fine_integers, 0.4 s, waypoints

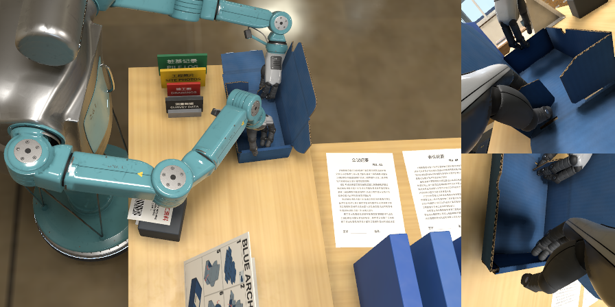R 581 -10 84, 12 -49 -86, 51 78 -37, 35, tips 15 24 125, 21 72 125, 5 75 126. L 585 206 16, -13 -24 -96, -23 95 -20, 0, tips 22 -43 122, 20 -55 126, 4 -49 122. Base. Camera 476 -663 1453, 2 41 -91, 99 10 6
58097,-986,8391,6976,27228,-6718,3500,1502,2377,12453,2102,7249,12530,502,7506,12559,58467,20580,1570,3309,-29496,3342,0,2234,-4252,12214,1966,-5471,12638,440,-4866,12177,0,0,0

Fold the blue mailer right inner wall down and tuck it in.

60050,-1290,6970,2594,26378,-4919,2908,1602,3074,12268,2102,7271,12452,392,7723,12480,57765,21060,-410,3302,-29221,2932,0,1684,-5092,11936,1958,-4097,12119,439,-4777,12368,1,-16,-3
